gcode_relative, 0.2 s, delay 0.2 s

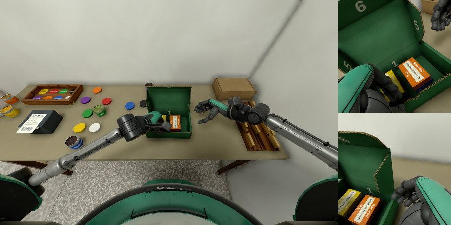R 418 -141 912, -6 66 -75, 100 8 -1, 52, tips 15 13 125, 21 80 125, 4 81 125, -13 81 122, -27 83 109. L 365 37 879, -2 -24 -97, -99 12 0, 11, tips 16 -30 124, 20 -55 126, 5 -56 124, -13 -53 122, -27 -57 110. Base. Head 0 49. Camera 108 -1 1346, 60 0 -80, 0 -100 0

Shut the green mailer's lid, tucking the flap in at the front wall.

T1 G91 G1 X8.1 Y-7.3 Z37.7 A-4.9 B-2.4 C-1.1 S51.8
T1 M100 (thumb) 0.0 -0.9 0.0
T2 G91 G1 X3.4 Y36.0 Z6.2 A1.8 B-0.2 C-7.6 S51.1
T2 M100 (thumb) 0.4 0.1 0.1
T2 M100 (index) 0.5 -2.7 0.0
T2 M100 (middle) -0.5 -5.0 0.4
T2 M100 (ring) 0.4 -2.3 -0.5
T2 M100 (little) -0.1 -4.6 -0.8
